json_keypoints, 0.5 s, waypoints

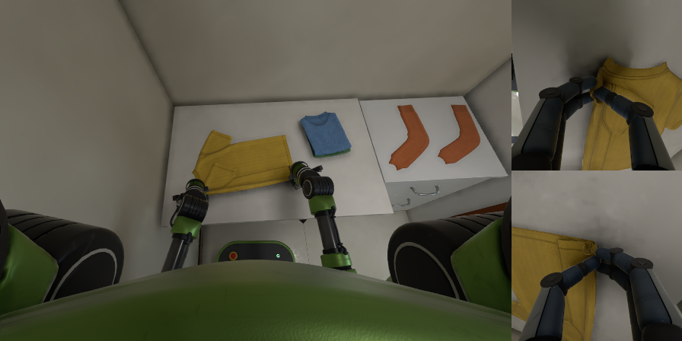R 427 -160 810, 21 4 -98, -91 -36 -21, 0, tips 0 -4 140, 12 7 144, -12 5 144. L 356 212 810, 18 4 -98, 96 22 19, 0, tips 0 5 141, 12 -8 144, -12 -7 144. Base. Camera 90 0 1657, 41 0 -91, 0 -100 0
{"right": {"points": [401.9, -164.8, 927.6, 436.2, -156.5, 812.4, 418.0, -163.7, 808.2], "thumb": [0.0, -3.7, 140.4], "index": [11.5, 6.9, 144.1], "middle": [-11.5, 4.8, 143.5]}, "left": {"points": [334.2, 207.0, 928.2, 365.8, 213.8, 812.2, 346.7, 209.3, 808.4], "thumb": [0.0, 4.6, 140.8], "index": [11.5, -8.2, 144.2], "middle": [-11.5, -7.3, 144.2]}, "base": [0.0, 0.0, 0.000]}

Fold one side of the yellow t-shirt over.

{"right": {"points": [396.7, -165.6, 922.9, 430.8, -157.4, 807.8, 412.6, -164.5, 803.6], "thumb": [0.0, 17.5, 126.7], "index": [11.5, -12.1, 134.3], "middle": [-11.5, -13.2, 133.5]}, "left": {"points": [328.8, 206.2, 923.6, 359.5, 212.9, 807.4, 340.4, 208.5, 803.8], "thumb": [0.0, -17.0, 127.7], "index": [11.5, 11.6, 134.1], "middle": [-11.5, 12.7, 133.3]}}
